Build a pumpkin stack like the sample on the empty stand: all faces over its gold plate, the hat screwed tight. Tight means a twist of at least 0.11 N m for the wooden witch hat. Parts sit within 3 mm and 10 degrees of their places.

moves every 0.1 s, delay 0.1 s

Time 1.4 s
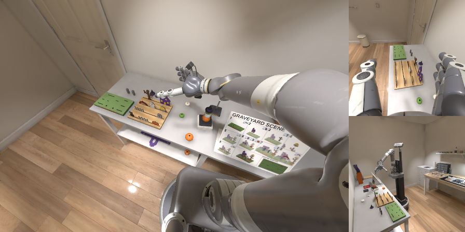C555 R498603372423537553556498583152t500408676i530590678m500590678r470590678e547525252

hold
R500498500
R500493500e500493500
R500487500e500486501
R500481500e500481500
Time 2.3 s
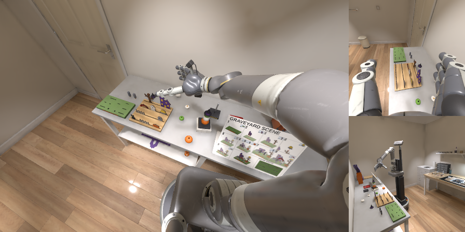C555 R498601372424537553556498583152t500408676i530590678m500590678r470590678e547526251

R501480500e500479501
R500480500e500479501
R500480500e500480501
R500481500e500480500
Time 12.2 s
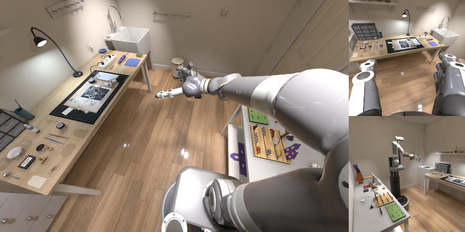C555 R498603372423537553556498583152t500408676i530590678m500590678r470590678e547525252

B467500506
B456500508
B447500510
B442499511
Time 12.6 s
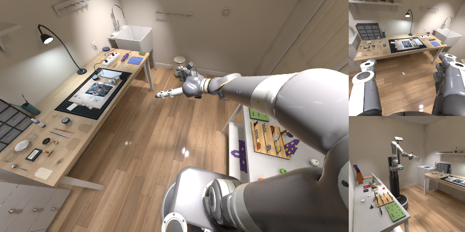C555 R498603372423537552556498583152t500408676i530590678m500590678r470590678e547525252

B438499511
B437499510
B440499510
B446500509
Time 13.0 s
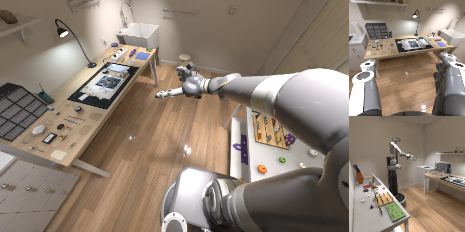C555 R498603372423537553556498583152t500408676i530590678m500590678r470590678e547525252

B454500507
B464500507
B475500505
B487500502
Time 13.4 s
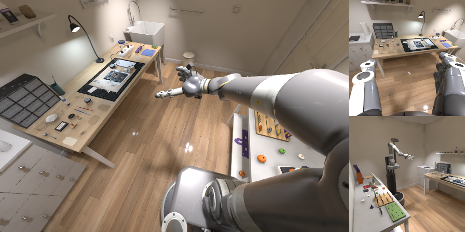C555 R498603372424537553556497583152t500408676i530590678m500590678r470590678e547525252

B499500505
B510500516
B518500530
R499501501 B525501543
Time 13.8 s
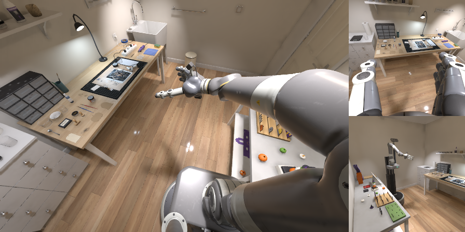C555 R498603372424537553556498583152t500408676i530590678m500590678r470590678e547525252

B531501554
R499500501 B536502562
R499500501 B539502569
B541503572
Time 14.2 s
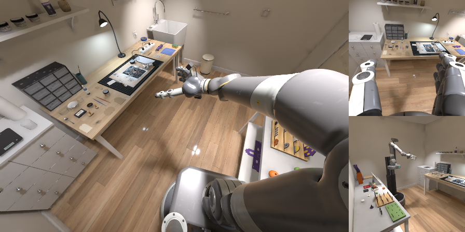C555 R498603372423537553556498583152t500408676i530590678m500590678r470590678e547525252

B542503573
B540503568
B536502563
B531502555
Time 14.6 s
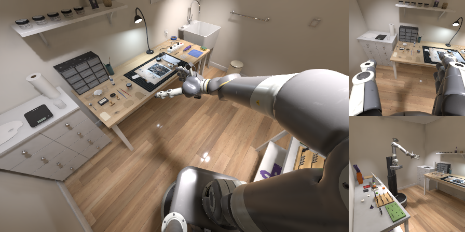C555 R497603372423537553556498583152t500408676i530590678m500590678r470590678e547525251

B526501545
B519501532
R502500500 B511501519
B504500506
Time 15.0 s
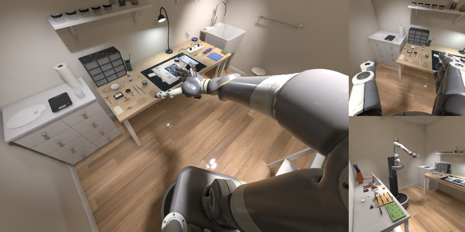C555 R497604372424537553556498583152t500408676i530590678m500590678r470590678e547525251

B503500495
R501499499 B506500488
B510500483
B514500477
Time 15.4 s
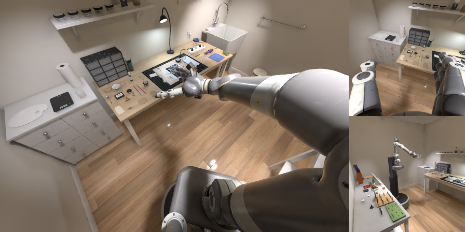C555 R498603372424537553556497583152t500408676i530590678m500590678r470590678e547525252

B518500470
R501500501 B522500464
B526499458
B529499452
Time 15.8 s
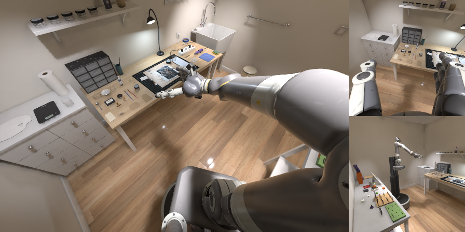C555 R498603372424537553556498583152t500408676i530590678m500590678r470590678e547525252

B532499449
B534498444
R501500500 B537498438
B540498435
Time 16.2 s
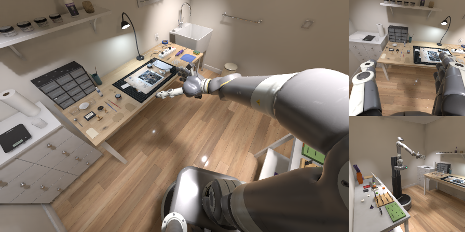C555 R498603372424537553556498583152t500408676i530590678m500590678r470590678e547525252

B543497431
B545497427
B547497425
B549496422
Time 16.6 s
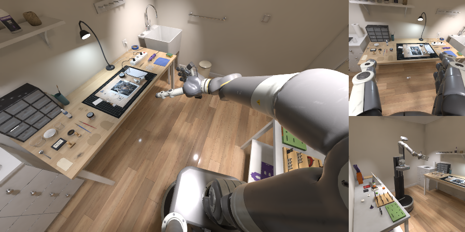C555 R498603372424537553556498583152t500408676i530590678m500590678r470590678e547525252

B550496420
B551496420
B551496419
R501499500 B552496417
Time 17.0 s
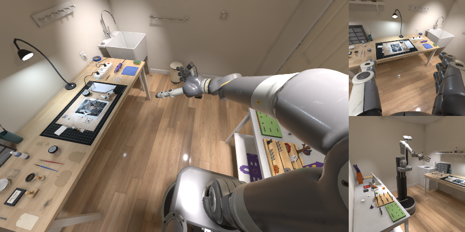C555 R498603372423537552556498583152t500408676i530590678m500590678r470590678e547525252

B552495417
B552495417
B551496420
B551496421
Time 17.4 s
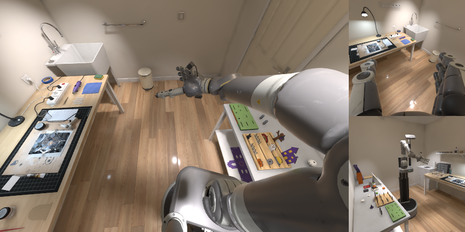C555 R498603372423537552556498583152t500408676i530590678m500590678r470590678e547525252

B550496421
B549496423
R501500499 B547496425
B545496428
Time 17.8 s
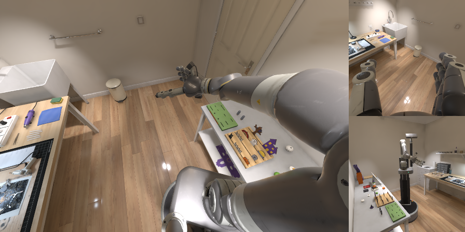C555 R498603372423537552556498583152t500408676i530590678m500590678r470590678e547525252

B543496433
B541497437
B538497442
B535497445
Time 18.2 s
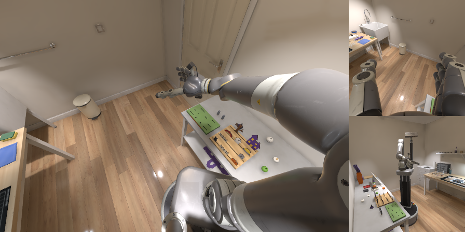C555 R498603372423537552556498583152t500408676i530590678m500590678r470590678e547525252

B532497449
B529498455
R499500499 B526498462
B523498467
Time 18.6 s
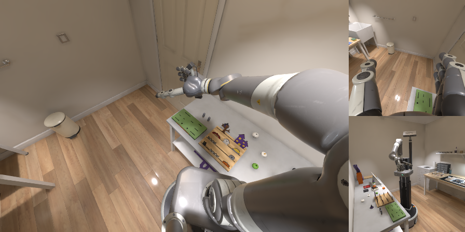C555 R498603372423537552556498583152t500408676i530590678m500590678r470590678e547525252

B519498472
B515499479
B511499484
R498499499 B507499488
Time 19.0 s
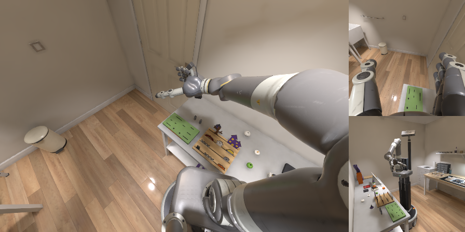C555 R498604372423537552556498583152t500408676i530590678m500590678r470590678e547525252

B504499493
hold
hold
hold
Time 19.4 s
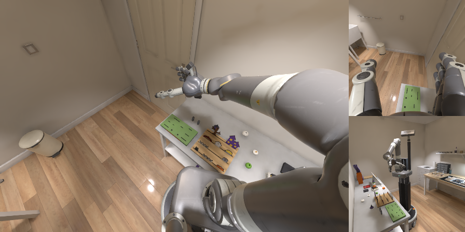C555 R498603372423537552556498583152t500408676i530590678m500590678r470590678e547525252

hold
hold
hold
hold
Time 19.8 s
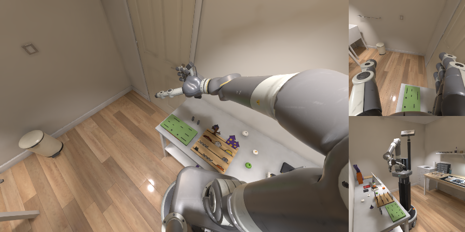C555 R498603372423537553556498583152t500408676i530590678m500590678r470590678e547525252

Ri500501500r500501500 B500500500
Ri500507497r500507497
Ri500517491r500517491
Ri500524487r500524487
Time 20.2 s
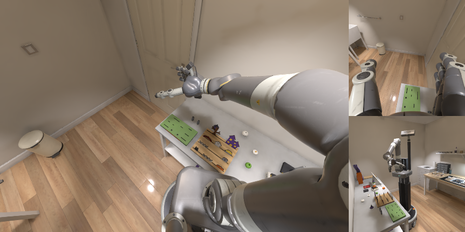C555 R498603372423537553556498583152t500408676i530594677m500590678r470594677e547525252

Ri500522487r500522487
Ri500518488r500518488
hold
Ri500506494r500506494
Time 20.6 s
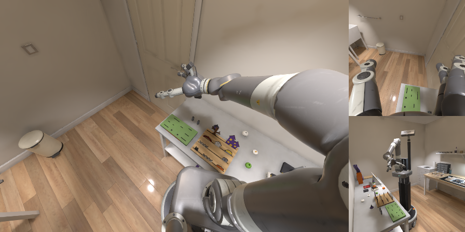C555 R498603372423537553556498583152t500407676i530619662m500590678r470619662e547525252

Ri500505496r500505496
R502501501499501500500t500505500m500495500
R508506506497504501500t500512500m500488500
R515512511494508502500
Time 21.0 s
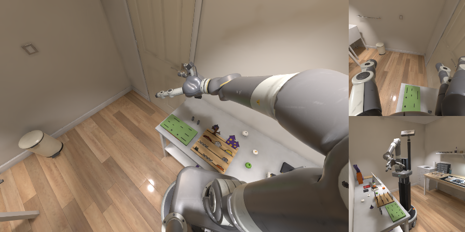C555 R499604372424538553557499582152t500410676i530625657m500587679r470625657e547525252

R524519516490513502500t500510499m500490499
R531524519488516503500t500508499m500489499
R538528519486519504500t500507500m500489500
R542531519485522505500t500507500m500488500
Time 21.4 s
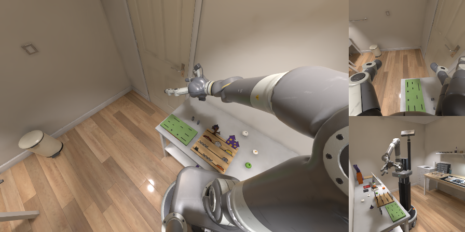C555 R510613380434543561572514568126t500423676i530625657m500572678r470625657e548525257

R544532517485523505500t500507500m500487500
R545533513485523505500t500507500m500488500
R546533510486523505500t500508500m500488500
R546533507486523505500t500508499m500488500
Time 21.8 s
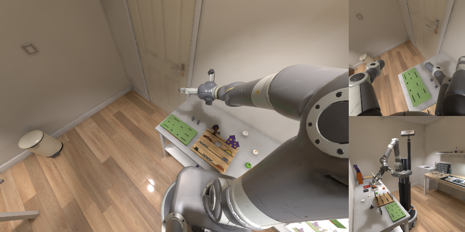C555 R530628387452554569588533535105t500430676i530625657m500558678r470625657e549526265

R546533503486524505500t500509500m500495500
R546533500487524505500t500509500m500495500
R546533496488524505500t500510500
R545533494488524505500t500510500
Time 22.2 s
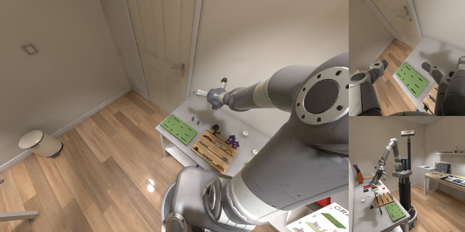C555 R551643388472565571589545495087t500439676i530625657m500550678r470625657e552527272

R545532490488525505500t500510500
R544532487488525505500t500501500i500499501m500494500r500499501
R542531483489525505500t500507500i500496504m500483498r500496504
R542531481489525504500t500502500i500499500m500497500r500499500
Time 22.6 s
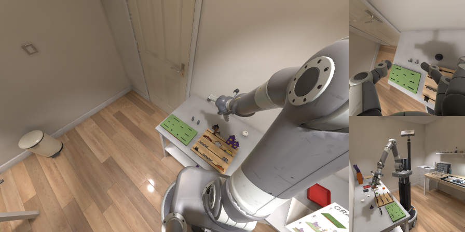C555 R571658383491576565575548455076t500447676i530625657m500546678r470625657e555529279

R541531478489525504500t500503500m500505500
R539530475490525504500i500503497m500510501r500503497
R537529471490525504500i500503497r500503497
R534527470491524503500i500503497r500503497
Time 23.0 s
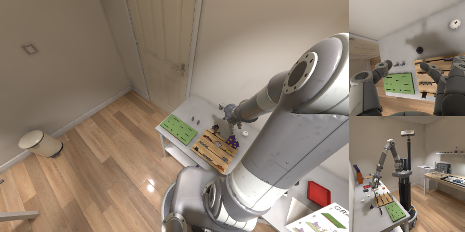C555 R589672372507585552548543424074t500450676i530620661m500546678r470620661e558531286

R527521474493520502500i500503497r500503497
R519517478493516501500i500503497r500503497
R516515480494514501500i500503497r500506494
R515513483495513501500e505504507
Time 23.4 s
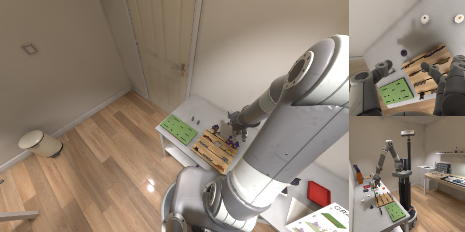C555 R601681361517590540522536409074t500450676i530618663m500547678r470618663e562533290

R511510486496510501500i500503497e493504511
R509509486496509501500e487504514
R508508487497509501500i500505496e489504513
R508508487497508500500r500506495
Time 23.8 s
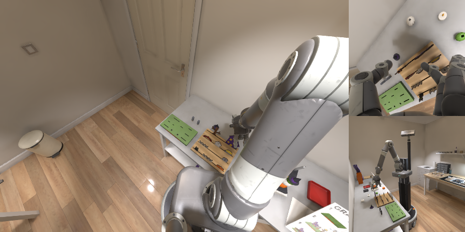C555 R606685355521593532508531405075t500450676i530616665m500547678r470619662e561535294

R508508487497508500500
R507508488497508500500i500505496r500503497
R510511482496511501500i500505496r500503497
R515516470494517501500
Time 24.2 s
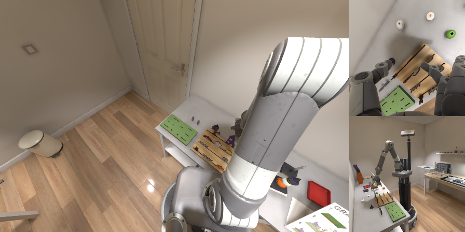C555 R609688349524594525495527404075t500450676i530621660m500547678r470623659e556537300

R518518462492521500500r500502498
R517519457491524500500
R516518453491526499500
R515517451490526498500
